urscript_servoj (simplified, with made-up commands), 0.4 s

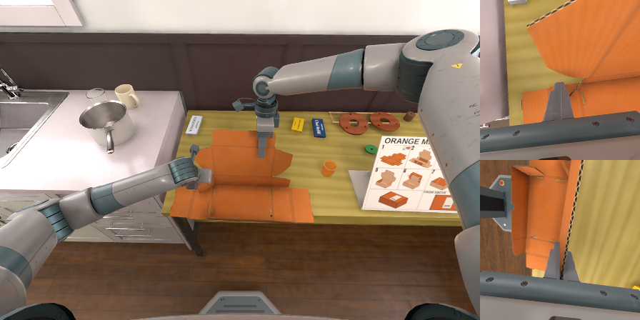R joints 93 18 -115 84 103 -70 -26, 616 -75 1002, -14 0 -99, 99 -4 -14, 3. L joints 39 35 -70 108 23 -79 66, 597 161 854, 46 -1 -89, -4 -100 0, 0. Torso joints 867. Base. Head 0 52. Camera 129 1 1585, 61 0 -79, 0 -100 0
right: servoj([1.6241, 0.3124, -2.0060, 1.4740, 1.8026, -1.2201, -0.4474])
right: rq_move(250)
left: servoj([0.6852, 0.6093, -1.2173, 1.8840, 0.4069, -1.3714, 1.1448])
left: rq_move(255)
set_torso([0.867])
set_base([0.000, 0.000, 0.0000])
set_head([0.0004, 0.9059])

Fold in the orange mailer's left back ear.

right: servoj([1.6046, 0.3109, -2.0087, 1.4649, 1.8048, -1.2118, -0.4603])
right: rq_move(255)
left: servoj([0.6638, 0.4992, -1.2653, 1.9274, 0.3659, -1.4981, 1.2245])
set_base([0.000, 0.000, -0.0005])
